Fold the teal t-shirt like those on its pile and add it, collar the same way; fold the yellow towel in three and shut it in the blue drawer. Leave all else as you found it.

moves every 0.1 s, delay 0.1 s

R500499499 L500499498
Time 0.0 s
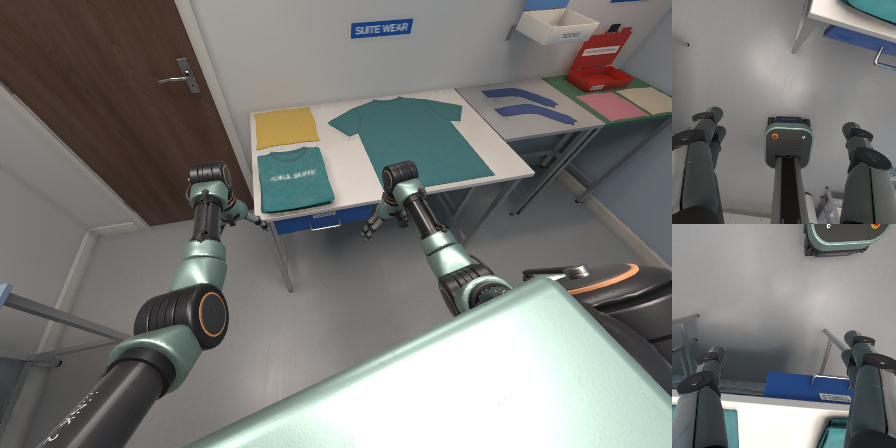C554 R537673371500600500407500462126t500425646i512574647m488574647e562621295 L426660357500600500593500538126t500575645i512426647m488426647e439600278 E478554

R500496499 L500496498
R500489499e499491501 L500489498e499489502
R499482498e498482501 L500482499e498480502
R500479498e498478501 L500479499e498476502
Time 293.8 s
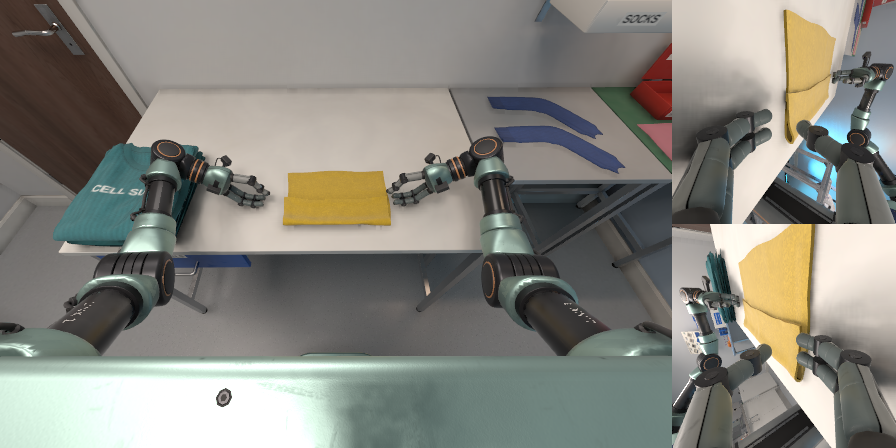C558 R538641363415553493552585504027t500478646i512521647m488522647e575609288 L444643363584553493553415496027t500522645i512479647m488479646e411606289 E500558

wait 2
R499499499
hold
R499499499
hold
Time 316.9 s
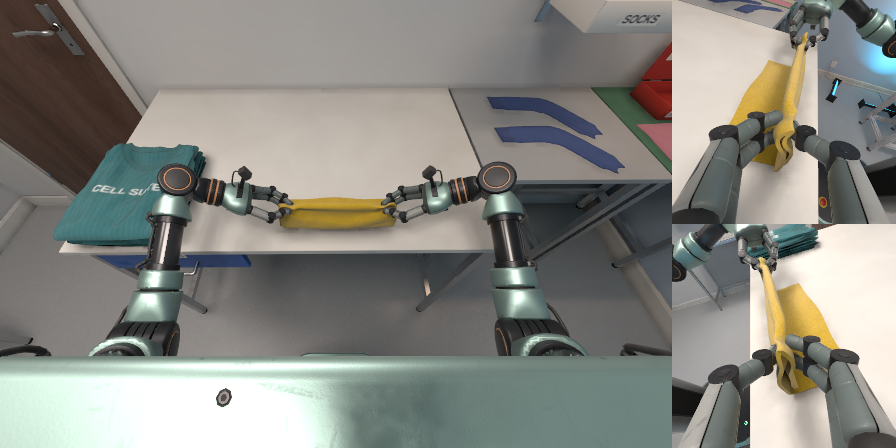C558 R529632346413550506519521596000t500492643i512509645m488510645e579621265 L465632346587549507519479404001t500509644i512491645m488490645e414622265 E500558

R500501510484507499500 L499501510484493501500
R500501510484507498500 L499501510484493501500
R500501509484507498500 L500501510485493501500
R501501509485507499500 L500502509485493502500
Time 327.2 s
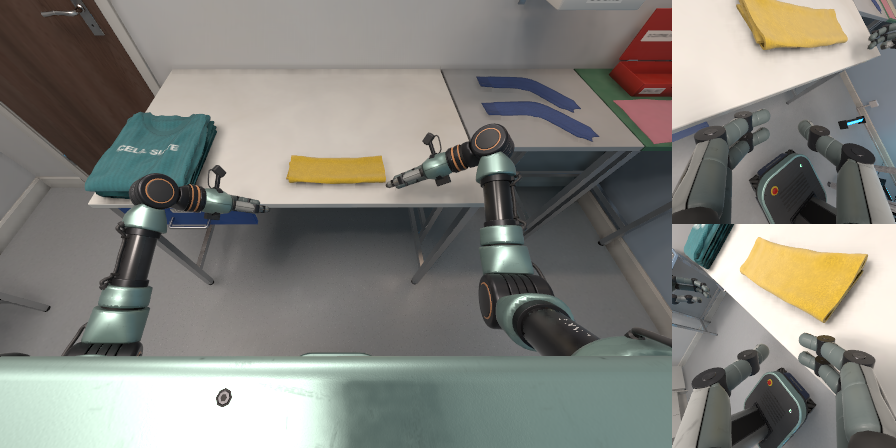C558 R537633368429568519560545566033t500474646i512524647m488524647e575615281 L444639350563568537575460448031t500524646i512476647m488476647e399619251 E500558

R498495505515493497500 L488499491515502504500
R497496505515494497500 L488500492516502504500
R497497505516494498500 L487500493516502505500
R497497505516493498500 L486499493516502505500
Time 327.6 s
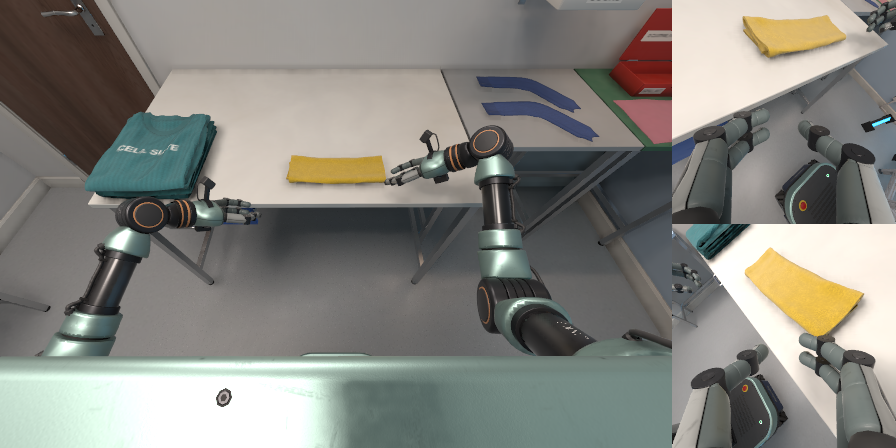C558 R536631371429566527554526580033t500474646i512524647m488524647e574616279 L438639347560562551575478438031t500524646i512476647m488476647e389614240 E500558

R498497506516493498500 L486500494515502507500
R497498506515493497500i500501500m500501500 L486500495513501509500t500501500
R497499507513494495500 L486500496510500513500
R496499508511495494500 L485501496507500517500
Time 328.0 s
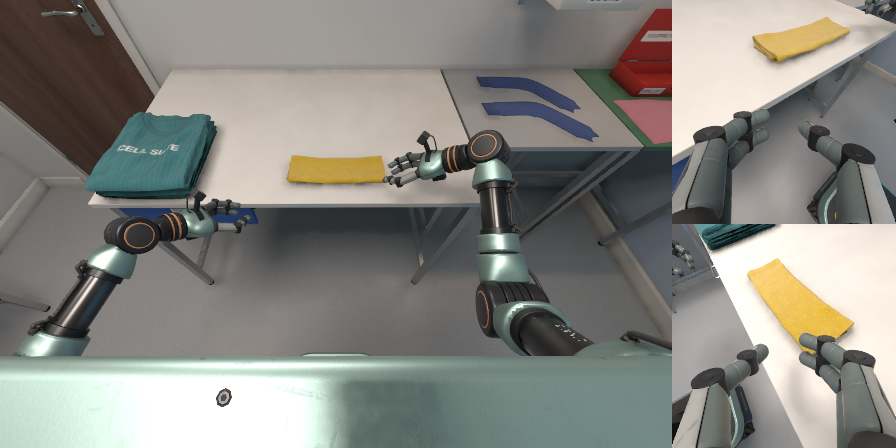C558 R535631374430563534546504589034t500474646i512525647m488525647e573617278 L432640346552559561575502434032t500525646i512476647m488476647e381607233 E500558

R495499508510495493500 L484503497505499518500
R495499508510495493500t500499500 L483505496505499518500
R495499509510495493500 L482507496506499518500
R495499510509495493500 L482508496505499518500
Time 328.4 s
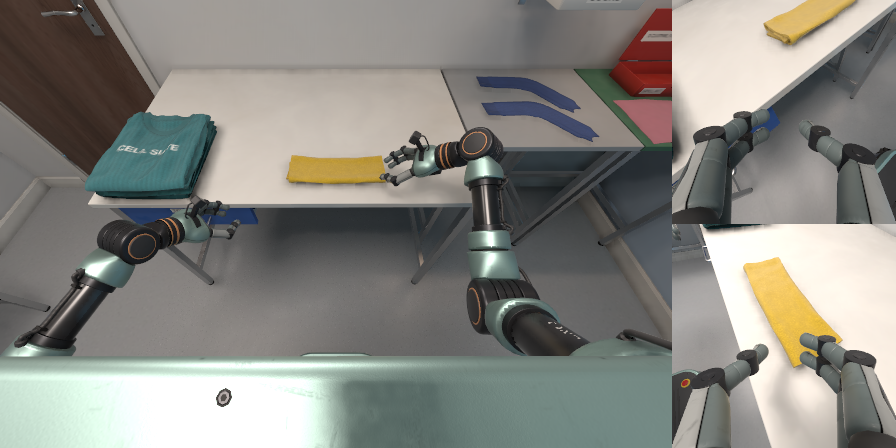C558 R532631378433564538539486591034t500474646i512525647m488525647e569617280 L424642345535566567572527436032t500525646i512476647m488476647e378604230 E500558

R495499510509495493500 L481509497505499518500
R494500510509496493500t500499500i500501500m500501500 L481510497505499518500m500499500
R495500511509496493500 L481511497505499517500
R494499511509496493500 L481512497505499517500
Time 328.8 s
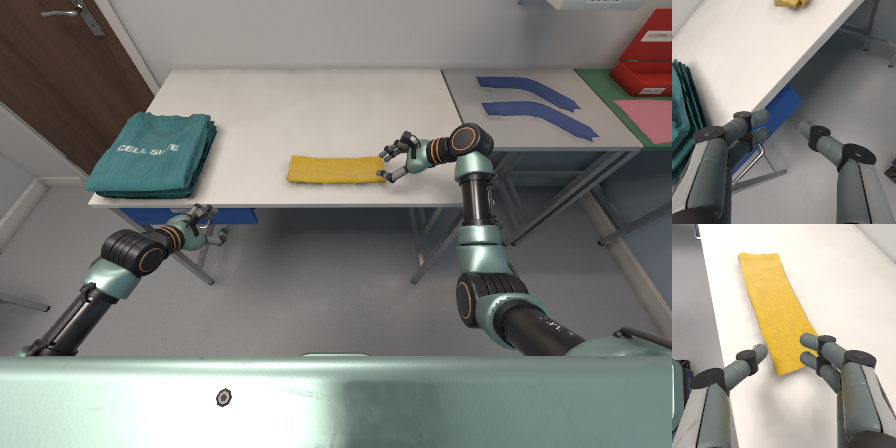C558 R530631383437566541531472591035t500473646i512526647m488526647e566616282 L416646344518567572564547439032t500525646i512476647m488476647e380605227 E500558

R494500511509496493500 L480512497505499517500
R494500511508496493500i500501500 L480513497505499516500
R494500511508496494500 L480513498504499515500
R494500511508496494500 L481513498504499515500
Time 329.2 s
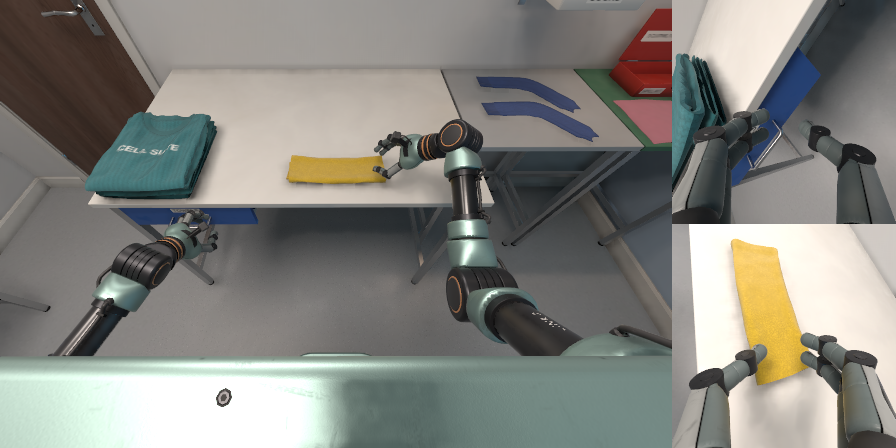C558 R527632389442567546520457588037t500472646i512527647m488526647e560614285 L406653343500564577549567444032t500525646i512476647m488475647e385609222 E500558

R494501511508496494500 L482513498504499514500
R495501510507496495500t500499500m500501500 L482513498504499513500t500501500i500499500
R495500510506497495500 L483512499504499513500
R495501509506497495500 L483511499504500512500
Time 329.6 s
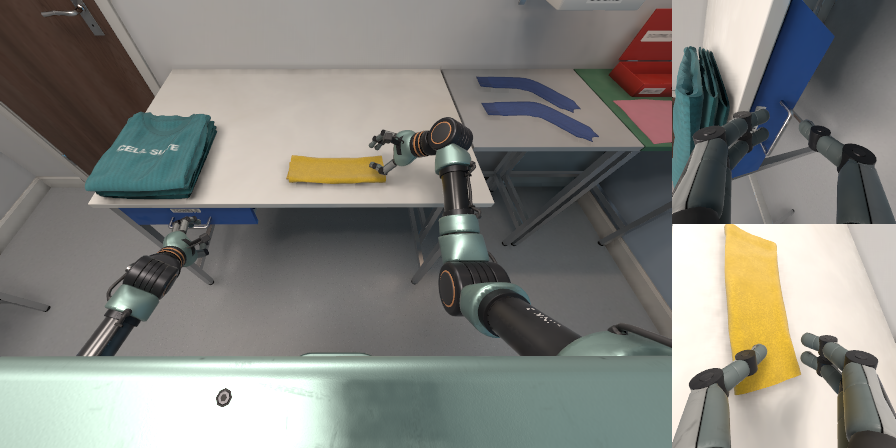C558 R525632394444566550511446584038t500472646i512527647m488527647e557613288 L397659343486558580534579449033t500526646i512476647m488475647e390612219 E500558

R496501508506497496500 L484510499504500511500
R496501508506497496500i500501500 L485510498503499511500
R496500508505498496500 L487509498503499509500
R496501507504498497500 L488508499503499508500
